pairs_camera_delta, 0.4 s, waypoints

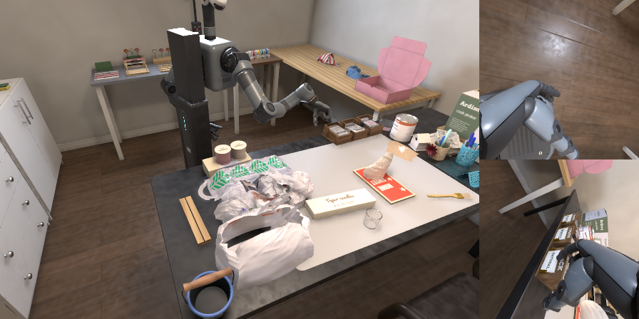R 486 -206 1541, 12 99 4, 97 -12 19, 53, tips 17 0 124, 28 94 125, 6 44 75, -13 40 66. L -164 -214 2104, 91 40 13, 35 -55 -76, 96, tips 17 13 122, 29 -106 123, 6 -107 125, -18 -107 121. Base. Camera 1570, -1 -81 -59

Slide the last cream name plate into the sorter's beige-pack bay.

R: position x=-18 y=-70 z=+1 grip=+1 thumb thumb_x=+0 thumb_y=+0 thumb_z=+0 index index_x=+0 index_y=+0 index_z=+0 middle middle_x=+0 middle_y=+0 middle_z=+0 ring ring_x=+0 ring_y=+0 ring_z=+0 | L: position x=+0 y=+0 z=+0 middle middle_x=+0 middle_y=+0 middle_z=+0 | base forward=+0 left=+0 turn_left=+0.0
